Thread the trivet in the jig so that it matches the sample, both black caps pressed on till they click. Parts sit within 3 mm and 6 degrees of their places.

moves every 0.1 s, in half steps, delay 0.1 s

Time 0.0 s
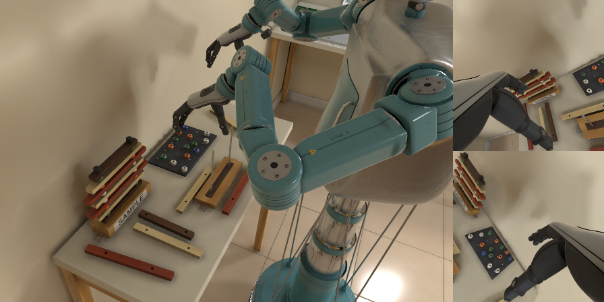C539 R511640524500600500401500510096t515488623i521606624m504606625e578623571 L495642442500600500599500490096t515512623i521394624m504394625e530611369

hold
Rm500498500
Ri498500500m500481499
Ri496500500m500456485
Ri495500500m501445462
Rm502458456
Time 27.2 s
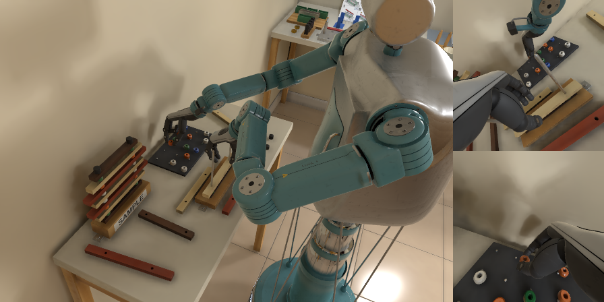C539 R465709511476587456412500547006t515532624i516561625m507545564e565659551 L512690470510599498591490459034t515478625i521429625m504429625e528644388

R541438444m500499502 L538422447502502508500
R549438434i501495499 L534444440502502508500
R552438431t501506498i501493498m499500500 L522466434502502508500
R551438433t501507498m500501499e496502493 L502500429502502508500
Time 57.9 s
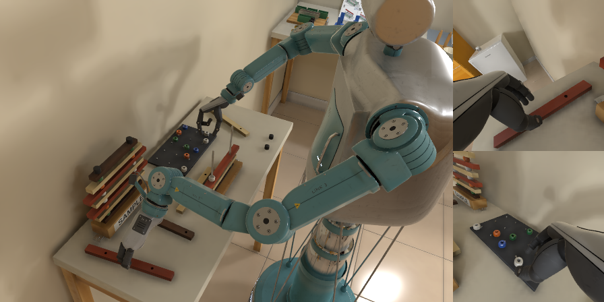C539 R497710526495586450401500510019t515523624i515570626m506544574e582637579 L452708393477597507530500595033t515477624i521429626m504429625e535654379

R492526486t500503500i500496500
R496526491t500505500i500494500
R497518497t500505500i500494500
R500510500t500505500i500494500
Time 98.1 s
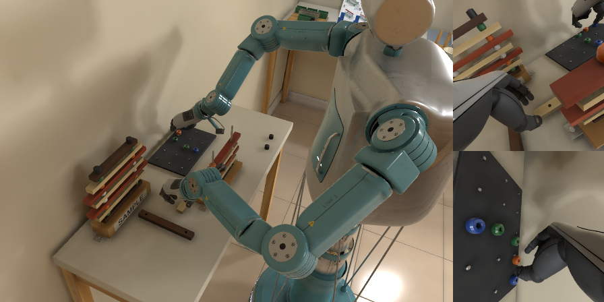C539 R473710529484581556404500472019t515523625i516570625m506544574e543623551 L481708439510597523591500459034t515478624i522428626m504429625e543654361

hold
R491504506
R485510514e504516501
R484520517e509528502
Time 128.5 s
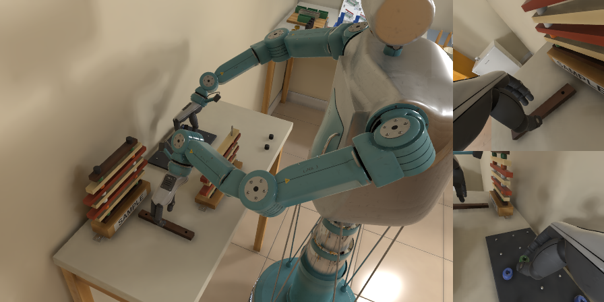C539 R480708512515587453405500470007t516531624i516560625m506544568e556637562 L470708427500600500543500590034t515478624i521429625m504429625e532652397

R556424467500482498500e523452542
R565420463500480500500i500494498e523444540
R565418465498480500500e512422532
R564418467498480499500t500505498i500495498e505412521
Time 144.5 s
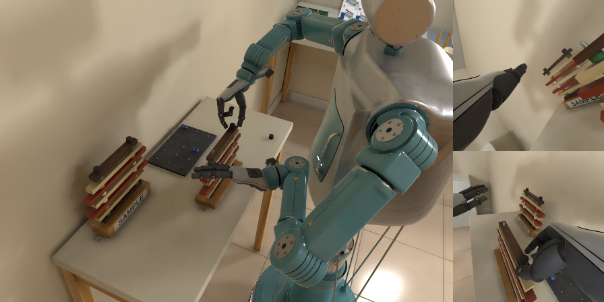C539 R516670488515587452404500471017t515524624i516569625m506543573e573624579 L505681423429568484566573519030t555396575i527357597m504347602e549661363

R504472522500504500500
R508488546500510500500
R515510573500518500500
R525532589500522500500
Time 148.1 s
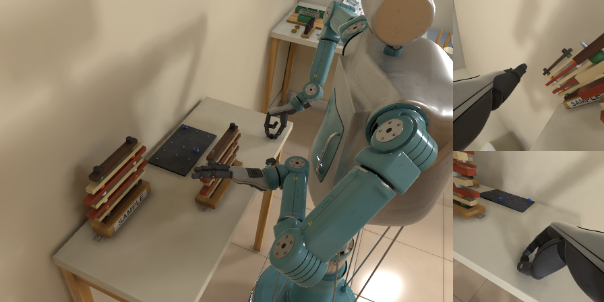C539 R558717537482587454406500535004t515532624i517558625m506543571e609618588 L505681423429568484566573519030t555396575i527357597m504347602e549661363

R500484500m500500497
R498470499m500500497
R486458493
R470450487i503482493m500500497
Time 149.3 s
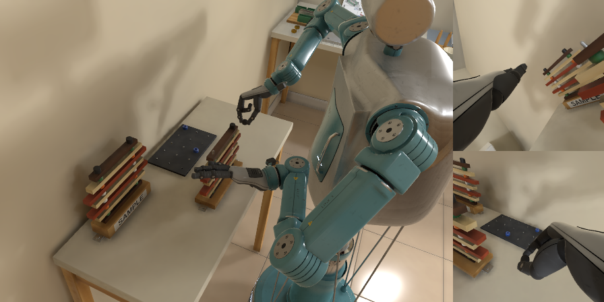C539 R527691523482587454406500535004t515533624i516559625m507545563e602617588 L505681423429568484566573519030t555396575i527357597m504347602e549661363

R422454439
R425454435
R432454429
R437456423
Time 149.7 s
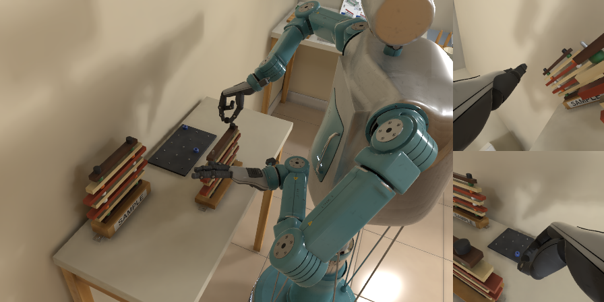C539 R511681510483587454406500535004t515533624i516559625m507545563e583620584 L505681423429568484566573519030t555396575i527357597m504347602e549661363

R447458416
R456460410
R467462405
R480464400e417498426
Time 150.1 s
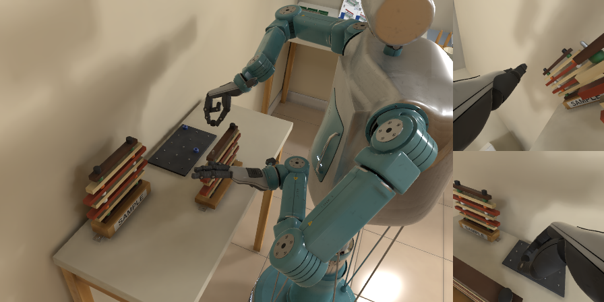C539 R501673492483587454406500535004t515533624i516559625m507545563e563621574 L505681423429568484566573519030t555396575i527357597m504347602e549661363

R494468396e422496421
R504472396e429498417
R515478397e439502415
R521484404e449506414
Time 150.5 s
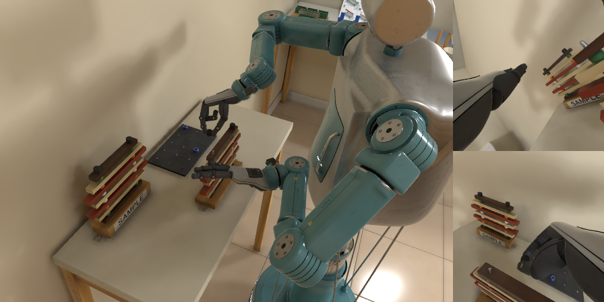C539 R499666470482587454406500535004t515533624i516559625m507545563e547621558 L505681423429568484566573519030t555396575i527357597m504347602e549661363

R519496429e465506437
R514506457
R506506482
hold
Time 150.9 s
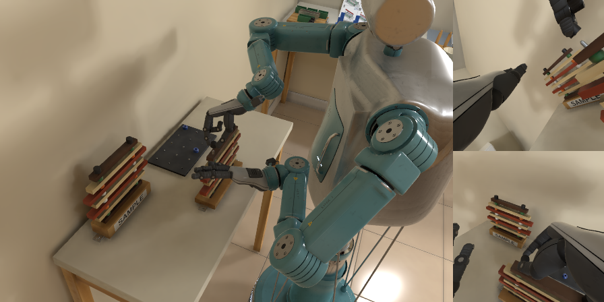C539 R503666457482587454406500535004t515533624i516559625m507545563e539622544 L505681423429568484566573519030t555396575i527357597m504347602e549661363

hold
R500508502
R499516502498500499500
R499518502
R500516500
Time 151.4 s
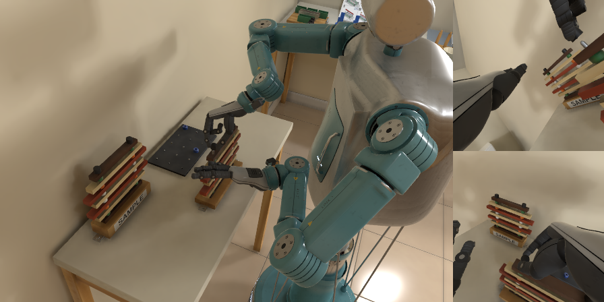C539 R503667457483587453406500535004t515533624i516559625m507545563e539623544 L505681423429568484566573519030t555396575i527357597m504347602e549661363

R500514500
R500512500t503518494
hold
hold
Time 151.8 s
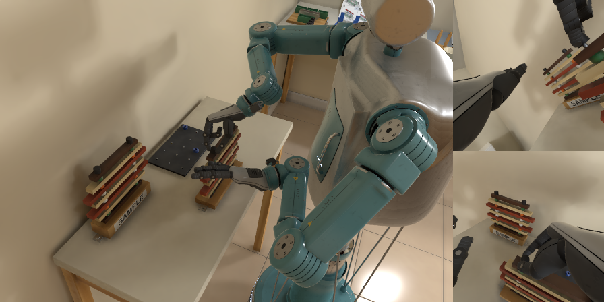C539 R503670457483586453406501535004t515533624i516559625m507545563e539625544 L505681423429568484566573519030t555396575i527357597m504347602e549661363

hold
Rt501509497i502491497
Rt499500500i500499500
Rt500499500i500501500
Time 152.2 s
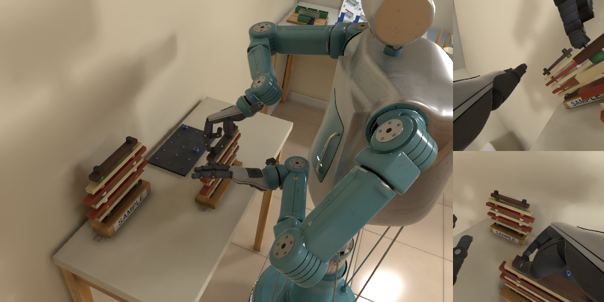C539 R503671457483586453406501535004t516532624i516559625m507545563e540625544 L505681423429568484566573519030t555396575i527357597m504347602e549661363

Rt500499500i500502500
Rt500499500i500502500
Rt500498500i500502500
Rt500494500i499507500m500499504
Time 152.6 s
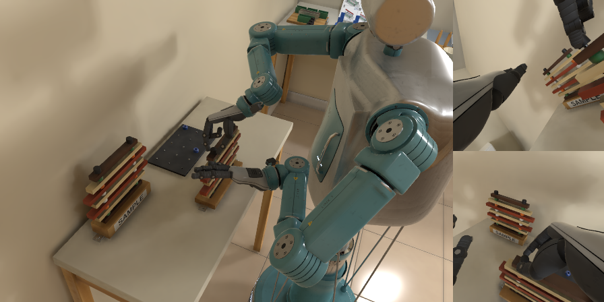C539 R503671457483586453406501535008t516530624i516562625m507545563e540625544 L505681423429568484566573519030t555396575i527357597m504347602e549661363

hold
Rm500499508
Ri500502500
hold
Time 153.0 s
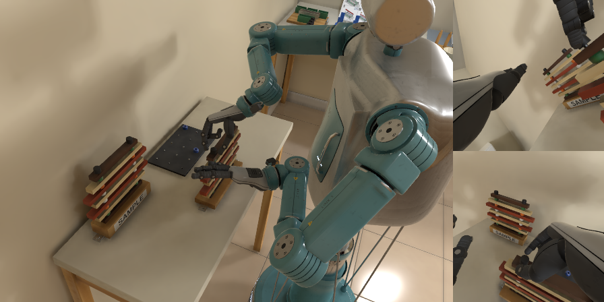C539 R503671457483586453406501535016t515525624i515569625m507543569e540625544 L505681423429568484566573519030t555396575i527357597m504347602e549661363

Rm500501503
R500492500m500500502
R500478500m500500502
R498468507500498500500m500500502
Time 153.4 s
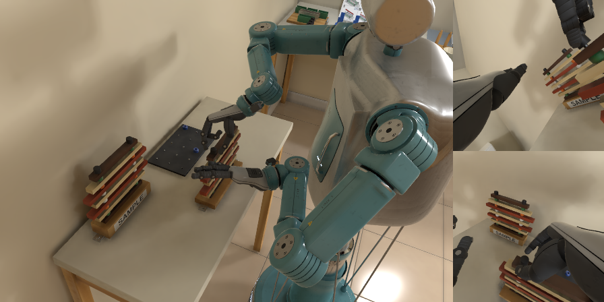C539 R503670457483586453406501535017t515524624i515569625m507543573e539625544 L505681423429568484566573519030t555396575i527357597m504347602e549661363

R494468518500496500500
R489480544500490500500t500494500i500507500e521474550 L500500508500502500500e506506500
R480496573500482500500t500488500i500512500e544476582 L501498520500508500500e514512505
R477512595500478500500t500486500i500514500e565484599 L505496542500516500500e521522509
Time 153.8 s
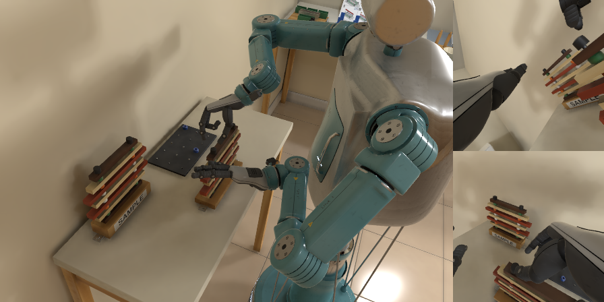C539 R501664463485586452405501530021t515522624i515573625m507543574e541621549 L505681424428568485566573519030t555396575i527357597m504347602e549661363

R479522604500476500500e574490596 L507496566500526500500e529532515
R488528604500476500500e580492587 L505494583500534502500e535536522
R495534602500476500500e581490574 L505494590500536502500e523528525
R509542599500476500500 L507494591500538502500
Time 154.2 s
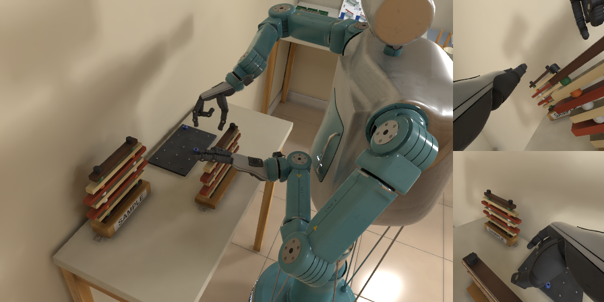C539 R498669485494587450401500514039t515510624i515584625m507543574e556618569 L506680439427568499568573505030t555396575i527357597m504347602e554667366

R522548593500476500500 L506494594500538500500
R536554584500478500500 L506494594500538500500
R548558574500478500500 L506496594502538500500e471490530
R554562567500478500500 L505496592502538500500e467486531
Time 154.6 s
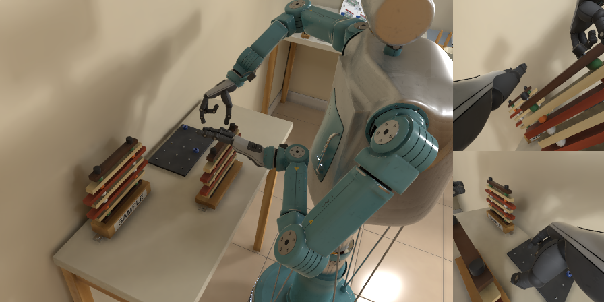C539 R504680504502587450400500497039t515510624i515584625m507543574e572617580 L508679459429568518567573487030t555396575i527357597m504347602e553669373

R559564559500480500500 L503498592500538500500e467484533
R562564554500480500500 L503498590500536500500e471484532
R560562549502482500500 L502496588502536500500e472484534
R552554540502484500500e522496507 L502496586502536500500e471482532
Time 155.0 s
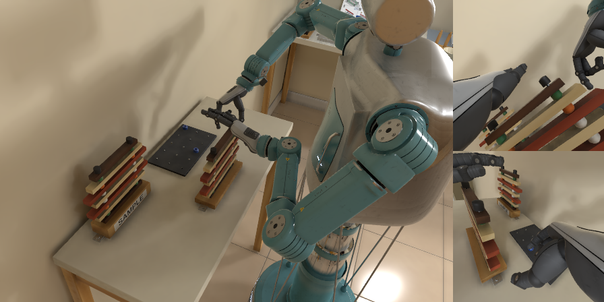C539 R517693516509586450402500483039t515510624i515584625m507543574e583616585 L509678479436568536561573470030t555396575i527357597m504347602e547666380

R539540529500488500500e520506505 L501498582500534500500e470480535
R525524518500492500500e517510504 L498500573500530500500e475480533
R513512509 L499508552500522500500e485488522
L499510529502512500500
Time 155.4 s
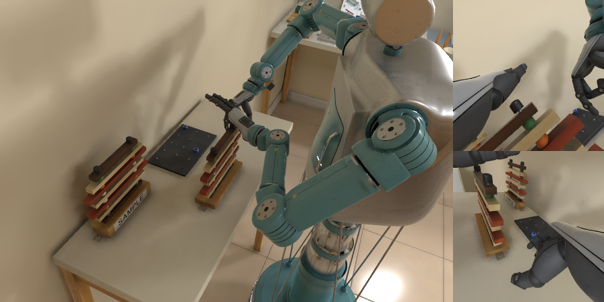C539 R524700522512587451403500476039t515510624i515584625m507543574e588617586 L509678496446568550553573457030t555396575i527357597m504347602e541662387

L499508511502506500500
hold
hold
L500508498
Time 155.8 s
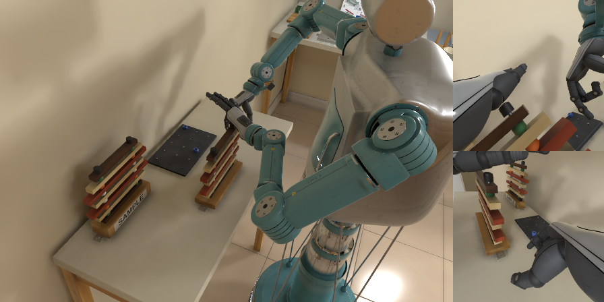C539 R525700522513587452403500476039t515510624i515584625m507543574e588617586 L510679498448568552551574455030t555396575i527357597m504347602e540662389

L500518498500498498500
L500524498
L500522500
L500518500
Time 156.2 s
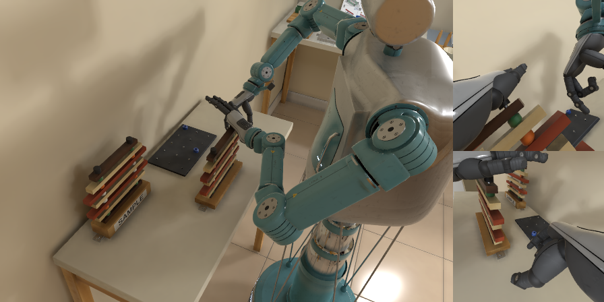C539 R525700522513587452403500476039t515510624i515584625m507543574e588617586 L509683498448568552552573456030t555396575i527357597m504347602e542663389

L502514500
L500510498
L500512498
L498514499
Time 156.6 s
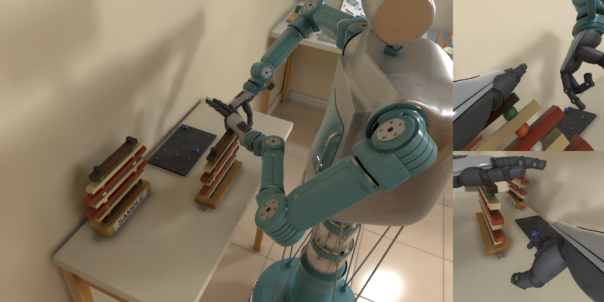C539 R525700521513587452403500475039t515510624i515584625m507543574e588617586 L510685498448568552552573455030t555396575i527357597m504347602e543664389

L498518499
L498520499e502502501
L498524499
L498528499
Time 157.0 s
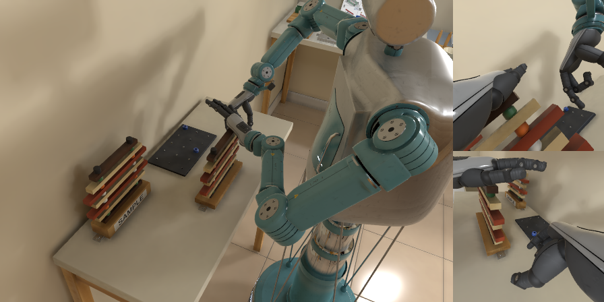C539 R525700521513587452403500475039t515510624i515584625m507543574e588617586 L509686498449569551552573455030t555396575i527357597m504347602e542664389

L498530499
hold
hold
hold
